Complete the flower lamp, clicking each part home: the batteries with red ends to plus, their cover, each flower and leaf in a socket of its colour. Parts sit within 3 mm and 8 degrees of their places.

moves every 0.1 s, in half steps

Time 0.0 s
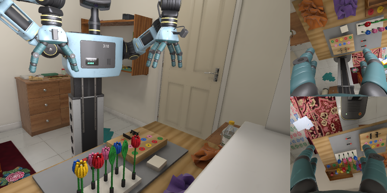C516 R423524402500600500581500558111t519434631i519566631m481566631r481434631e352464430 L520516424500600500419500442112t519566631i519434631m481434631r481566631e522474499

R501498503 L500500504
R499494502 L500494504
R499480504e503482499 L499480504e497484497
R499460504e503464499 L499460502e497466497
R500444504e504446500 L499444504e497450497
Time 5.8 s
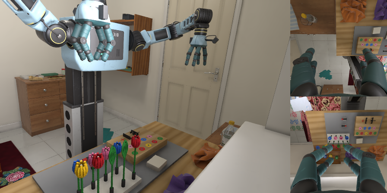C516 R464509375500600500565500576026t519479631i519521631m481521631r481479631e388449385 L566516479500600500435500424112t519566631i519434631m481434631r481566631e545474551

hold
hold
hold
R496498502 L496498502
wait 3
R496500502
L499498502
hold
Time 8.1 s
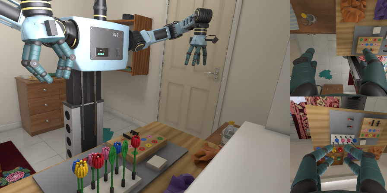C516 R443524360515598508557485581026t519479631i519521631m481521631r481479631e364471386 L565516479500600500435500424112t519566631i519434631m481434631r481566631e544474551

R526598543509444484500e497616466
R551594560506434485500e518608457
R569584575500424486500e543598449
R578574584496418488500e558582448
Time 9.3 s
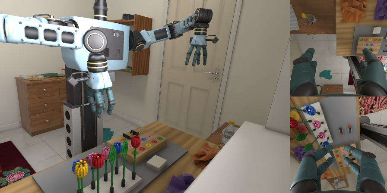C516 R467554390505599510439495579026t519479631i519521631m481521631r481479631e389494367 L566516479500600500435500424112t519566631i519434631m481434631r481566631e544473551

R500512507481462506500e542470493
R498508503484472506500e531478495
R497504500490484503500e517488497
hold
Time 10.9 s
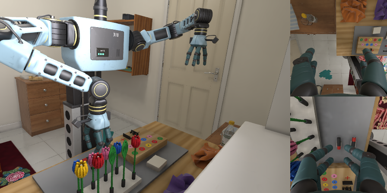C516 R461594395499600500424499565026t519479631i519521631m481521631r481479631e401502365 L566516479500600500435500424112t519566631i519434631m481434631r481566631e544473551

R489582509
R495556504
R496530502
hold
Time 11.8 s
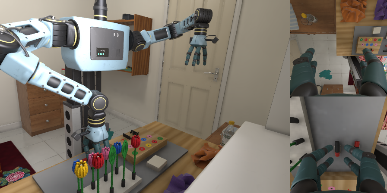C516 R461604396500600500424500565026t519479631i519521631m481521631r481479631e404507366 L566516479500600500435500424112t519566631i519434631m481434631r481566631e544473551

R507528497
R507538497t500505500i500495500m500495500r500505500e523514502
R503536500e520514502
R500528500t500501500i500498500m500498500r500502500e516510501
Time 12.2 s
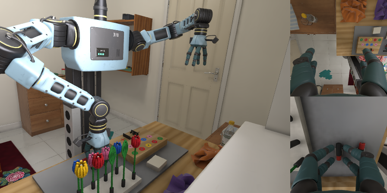C516 R462610396499600500424500565018t519483631i519518631m481518631r481482631e407509366 L566516479500600500435500424112t519566631i519434631m481434631r481566631e544473551

R500514500t500505498i500492497m500492497r500508497
Rt500501500i500499500m500499500r500501500
Rt500505499i500493498m500493498r500507498
Rt500502501i500498501m500498501r500502501
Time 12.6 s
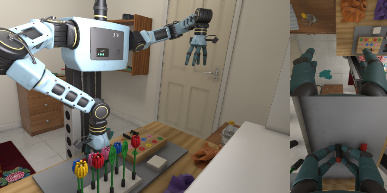C516 R462611396500600500424500565011t519486630i519513630m481514630r481486630e408510366 L566516479500600500435500424112t519566631i519434631m481434631r481566631e544474551

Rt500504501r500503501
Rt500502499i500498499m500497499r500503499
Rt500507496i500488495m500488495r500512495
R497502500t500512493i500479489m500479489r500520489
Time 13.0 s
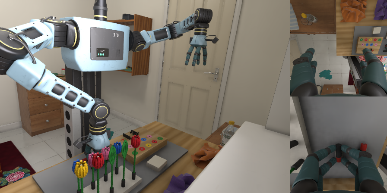C516 R462611396500600500424500565008t519487630i519512630m481513630r481488630e408510366 L566516479500600500435500424112t519566631i519434631m481434631r481566631e544474551

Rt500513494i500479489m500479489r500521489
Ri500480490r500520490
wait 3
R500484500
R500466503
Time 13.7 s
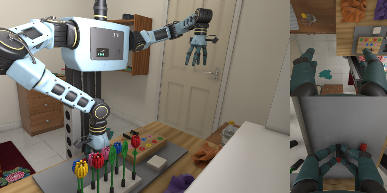C516 R462611396500600500424500565007t519488629i519512630m481512630r481489630e408510366 L566516479500600500435500424112t519566631i519434631m481434631r481566631e544474551

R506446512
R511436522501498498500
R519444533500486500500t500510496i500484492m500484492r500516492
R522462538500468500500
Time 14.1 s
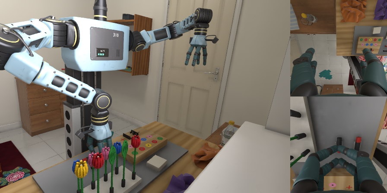C516 R464602398500600500423500564000t519493628i519504627m481506627r481495627e407507366 L566516479500600500435500424112t519566631i519434631m481434631r481566631e544474551

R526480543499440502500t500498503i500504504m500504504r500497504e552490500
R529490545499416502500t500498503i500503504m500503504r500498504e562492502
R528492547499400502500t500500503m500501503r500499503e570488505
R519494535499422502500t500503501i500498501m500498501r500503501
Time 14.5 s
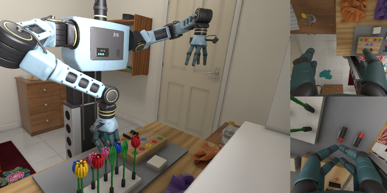C516 R468599405499600499404500528000t519491631i519507631m481508631r481493631e416505366 L566516479500600500435500424112t519566631i519434631m481434631r481566631e544473551

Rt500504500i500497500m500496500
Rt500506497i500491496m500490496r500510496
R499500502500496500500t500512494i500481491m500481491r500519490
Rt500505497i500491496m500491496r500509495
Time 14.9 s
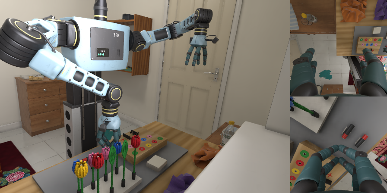C516 R470599408499600499400499508000t519494631i519506631m481506631r481495631e420505366 L566516479500600500435500424112t519566631i519434631m481434631r481566631e544474551

Rt500503499i500495498m500495498r500506498
Rt500502499i500496498m500496498r500505498
R495500497500504500500t500500499i500498498m500498498r500503498
R491500491500510500500t500493500i500506500m500506499r500494499
R484502481501528498500t500487500i500514500m500513500r500486500
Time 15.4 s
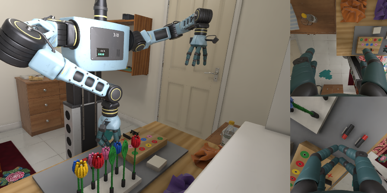C516 R470599407499600499400499510000t519492631i519507630m481508631r481493631e419505366 L566516479500600500435500424112t519566631i519434631m481434631r481566631e544473551

R476502471501550498500t500486500i500515500m500514500r500484500
R470504462501568498500t500491500i500511500r500489500
R467504457501578498500
R468508458501572498500m500502500
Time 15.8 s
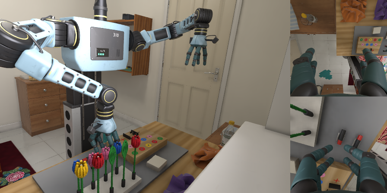C516 R466599402499600500409500542026t519479631i519521631m481521631r481479631e411505365 L566516479500600500435500424112t519566631i519434631m481434631r481566631e544474551

R471512465501558498500
R478516472500538500500t500501500
R484522484e493500500
R493518493i500499500e504504501
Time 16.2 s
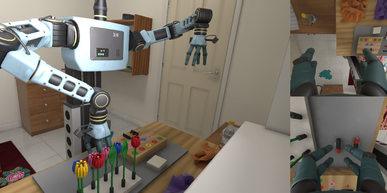C516 R462602397500600501423500564026t519479631i519522631m481521631r481479631e405506366 L566516479500600500435500424112t519566631i519434631m481434631r481566631e544473551

R497512498498502499500e507502500
hold
hold
R497498500500500500500
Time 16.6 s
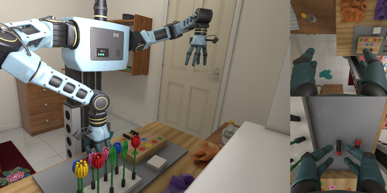C516 R462603396500600500424500565025t519479631i519521631m481521631r481479631e405507365 L566516479500600500435500424112t519566631i519434631m481434631r481566631e544474551

hold
hold
R499508502
R499518502
R499532502
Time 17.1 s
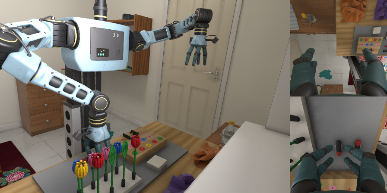C516 R462604396500600500424500565025t519479631i519521631m481521631r481479631e406507366 L566516479500600500435500424112t519566631i519434631m481434631r481566631e544474551

R498540499t500504500i500496500m500496500r500505500
R497538500
R498528499t500504500m500496500
R497516500t500501500i500498500r500503500
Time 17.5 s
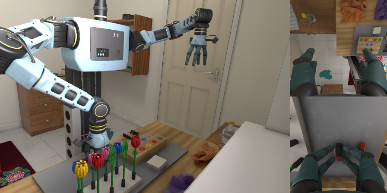C516 R462611396500600500424500565018t519483631i519517631m481518631r481483631e408510366 L566516479500600500435500424112t519566631i519434631m481434631r481566631e544474551

Rt500506498i500490497m500490497r500510497
Rt500502499i500497499m500497499r500504499
Rt500506498i500491497m500491497r500510497
Rt500510496i500485494m500485494r500516493
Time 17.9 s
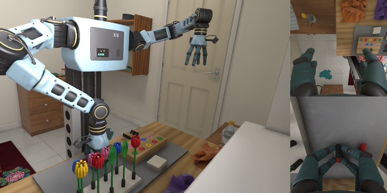C516 R462611396500600500424500565011t519486630i519513630m481514630r481487630e408510366 L566516479500600500435500424112t519566631i519434631m481434631r481566631e544474551

Rt500514495i500480491m500480491r500521490
hold
Rt500512495i500482491
hold
hold
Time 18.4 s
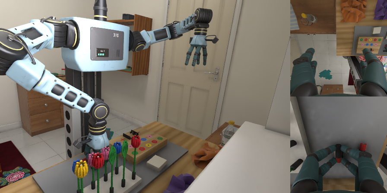C516 R462611396500600500424500565007t519488630i519512629m481512629r481488630e408510366 L566516479500600500435500424112t519566631i519434631m481434631r481566631e544474551

R499484502
R500466503
R506446512
R514436522500498500500
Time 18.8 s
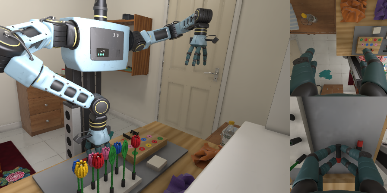C516 R462606397500600500424500565007t519488630i519512629m481512629r481488630e406509366 L566516479500600500435500424112t519566631i519434631m481434631r481566631e544474551

R520446534499486502500
R524462539499468502500e540486499
R526480543499440502500e556488500
R528488544499416502500
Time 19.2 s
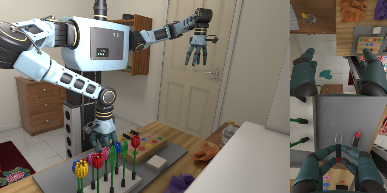C516 R466600403499600499412500548007t519488630i519512629m481512629r481488630e411506365 L566516479500600500435500424112t519566631i519434631m481434631r481566631e544473551

R527492546500398503500
R528492547500392503500
R528492547500390503500e572484512
R528492547500390503500
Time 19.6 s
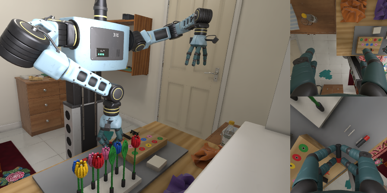C516 R471599411498600498401498489007t519488630i519512629m481512629r481488630e422505367 L566516479500600500435500424112t519566631i519434631m481434631r481566631e544474551

R528492547500390503500
R529492545499388504500
R528494547499388504500
R528492547500388503500
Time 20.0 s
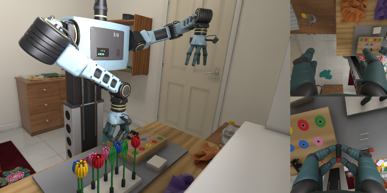C516 R476598418497600496427495432007t519488630i519512629m481512629r481488630e434502370 L566516479500600500435500424112t519566631i519434631m481434631r481566631e544473551

R528492547502390504500e567484533
R528492547502390504500e565480533
R528494547503390507500
R528494547503390507500
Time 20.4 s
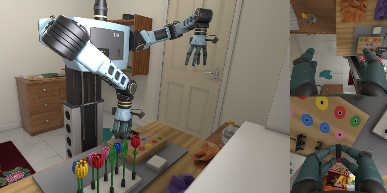C516 R481597426496600495481495402007t519488630i519512629m481512629r481488630e445500375 L566516479500600500435500424112t519566631i519434631m481434631r481566631e544474551

R528494547503390507500
R529494545504390505500
R527494546505390506500
R527494546504392508500
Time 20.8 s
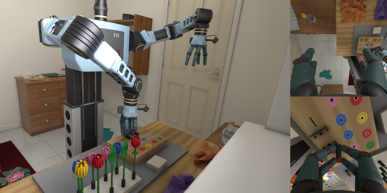C516 R486596433495600495543497410007t519488630i519512629m481512629r481488630e454498382 L566516479500600500435500424112t519566631i519434631m481434631r481566631e544474551

R526494543503406507500
R525496542502426504500
R522496538503454502500
R519498533
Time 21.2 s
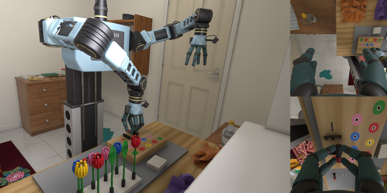C516 R491595440494600494575500433007t519488630i519512629m481512629r481488630e460498388 L566516479500600500435500424112t519566631i519434631m481434631r481566631e544474551

R511506522
R505514511501498498500
hold
hold
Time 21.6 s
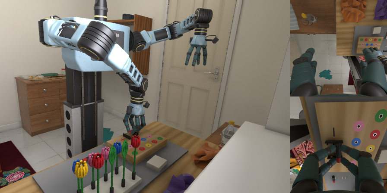C516 R492597442495600494576500435007t519488630i519512629m481512629r481488630e462500391 L566516479500600500435500424112t519566631i519434631m481434631r481566631e544474551

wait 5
R497500498
hold
hold
hold
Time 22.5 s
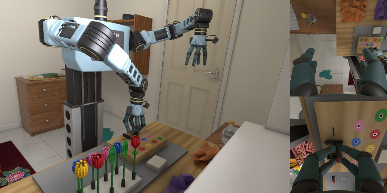C516 R492597442495600494576500435007t519488630i519512629m481512629r481488630e462500390 L566516479500600500435500424112t519566631i519434631m481434631r481566631e544474551

R494502498497502500500
R492504497
R494510498
R496514502
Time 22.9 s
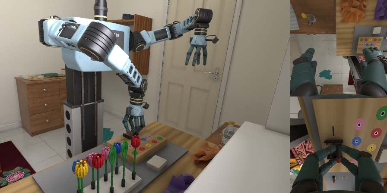C516 R491598441494600493575500434007t519488630i519512629m481512629r481488630e462500391 L566516479500600500435500424112t519566631i519434631m481434631r481566631e544474551

R497516500506500495500
R494516498512500489500
R493510495512500489500
hold
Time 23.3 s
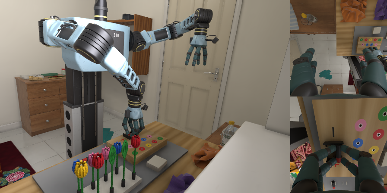C516 R491601442499600498575500434007t519488630i519512629m481512629r481488630e460502389 L566516479500600500435500424112t519566631i519434631m481434631r481566631e544474551

hold
hold
hold
hold
R497498500t500506497i500491496m500491496r500510495
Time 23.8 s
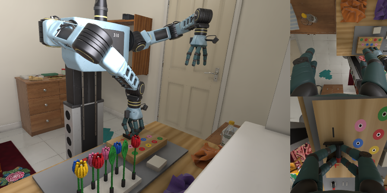C516 R491601441499600499575500434008t519488630i519512629m481512629r481488630e459502388 L566516479500600500435500424112t519566631i519434631m481434631r481566631e544474551

R497494500t500499500i500499500m500501500r500501500
R497488500i500501500r500499500
R497484500t500501500i500497499m500496499r500504499
R499484502t500513494i500480490m500478490r500521489
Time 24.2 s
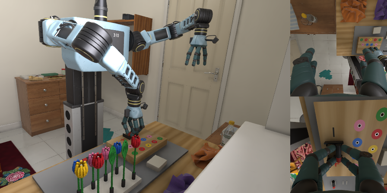C516 R491599441500600499575500434010t519486630i519513630m481513630r481487630e459501388 L566516479500600500435500424112t519566631i519434631m481434631r481566631e544474551

R499486502t500524487i500465478m500465478r500536477
R499490502t500527484i500462472m500461472r500540470
Rt500525485i500464473m500463473r500538471
Rt500524486i500465475m500464474r500537473
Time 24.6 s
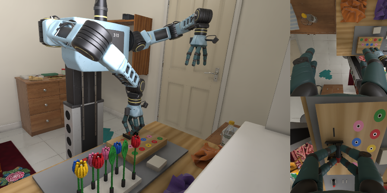C516 R491598442499600499575500434006t519488629i519511629m481511629r481489630e459500387 L566516479500600500435500424112t519566631i519434631m481434631r481566631e544474551

Rt500526484i500462471m500462470r500540469
Rt500528482i500460467m500460467r500541465
Rm500459466
R497510500i500460466r500542464
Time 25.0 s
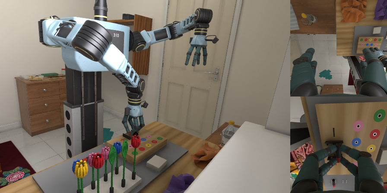C516 R491598442499600499575500434005t519489628i519510629m481511629r481489629e459500387 L566516479500600500435500424112t519566631i519434631m481434631r481566631e544474551

R497520500
R497530500e506514509
R497534500
R498534499
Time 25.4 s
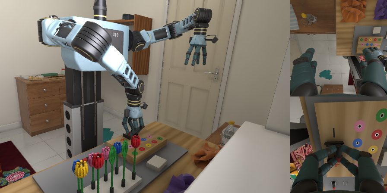C516 R491600442501600500575499434006t519489627i519511629m481511629r481490629e459501388 L565516479500600500435500424112t519566631i519434631m481434631r481566631e544473551

R498530499
hold
hold
hold
hold
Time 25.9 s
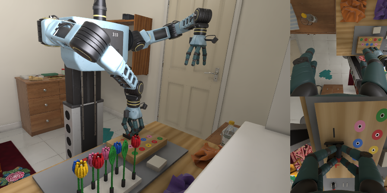C516 R491600442502600501575500434006t519489627i519512628m481511629r481490629e459501387 L565516479500600500435500424112t519566631i519434631m481434631r481566631e544473551

R500492500
R500464500
R500460500
hold
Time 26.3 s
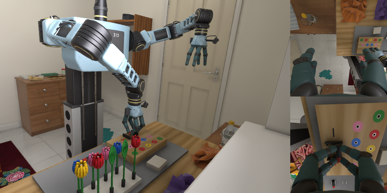C516 R492597442500600500575500434005t519489627i519511628m481511629r481490629e459499387 L566516479500600500435500424112t519566631i519434631m481434631r481566631e544474551

Ri500460468r500541466
R493494500
Rt500526484i500460469m500460467r500540466
hold
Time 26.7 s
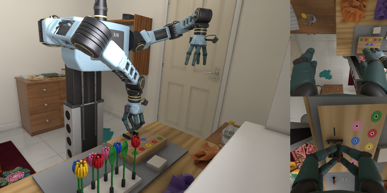C516 R491594442500600499575500434005t519489627i519511628m481511629r481490629e459497387 L566516479500600500435500424112t519566631i519434631m481434631r481566631e544473551

Rt500526485i500461470m500460468r500540468
hold
R497506500m500461469r500539469
R497516500
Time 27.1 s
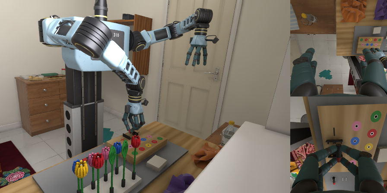C516 R491595442499600499575500434005t519489628i519511629m481511629r481490629e459497387 L566516479500600500435500424112t519566631i519434631m481434631r481566631e544473551

R497522500t500527483i500460468m500459467r500540466
Ri500459467m500459466r500541466
R497514500
R497518500
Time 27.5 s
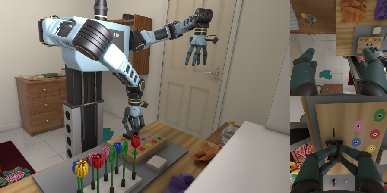C516 R491598442499600499575500434005t519490628i519511629m481511629r481490629e460499388 L566516479500600500435500424112t519566631i519434631m481434631r481566631e544473551

R497526500
R496532499
R496534499
R498532499
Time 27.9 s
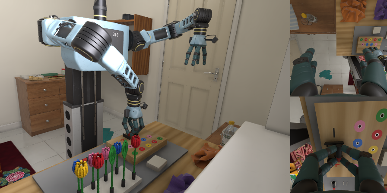C516 R491600442501600500575499434005t519490627i519512629m481511629r481490629e459501388 L565516479500600500435500424112t519566631i519434631m481434631r481566631e544473551

R498530499
hold
hold
R503500500500500500500
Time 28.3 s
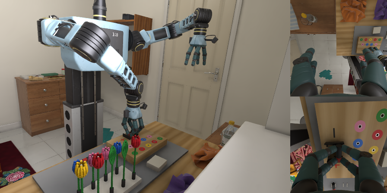C516 R491600442502600501575499434006t519490626i519512629m481511629r481490629e459501387 L565516479500600500435500424112t519566631i519434631m481434631r481566631e544473551

hold
hold
hold
R499504502
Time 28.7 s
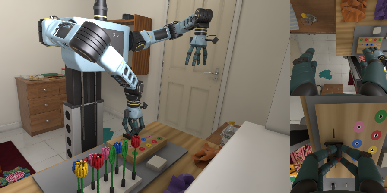C516 R492599442502600502576500434006t519490627i519512629m481511629r481490629e458501387 L566516479500600500435500424112t519566631i519434631m481434631r481566631e544473551

R497502500 L497500500
hold
R496500499
R496498499
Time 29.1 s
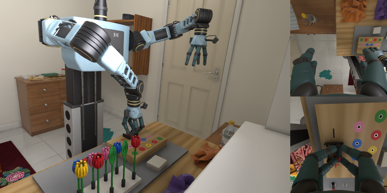C516 R491599442502600502575499434006t519490627i519512629m481511629r481490629e459501387 L566516479500600500435500424112t519566631i519434631m481434631r481566631e544473551

R496496499
R496482499
R496466499t500525485i500459468m500460468r500540467
R496466499i500460469m500461469r500539468
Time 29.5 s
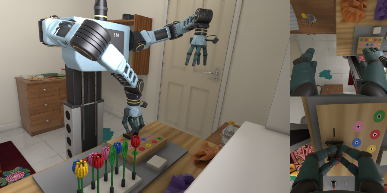C516 R491597442502600501575500434005t519490627i519512629m481511629r481490629e458499386 L566516479500600500435500424112t519566631i519434631m481434631r481566631e544473551

R497478500
hold
Rt500525486i500461470m500461470r500538470
hold
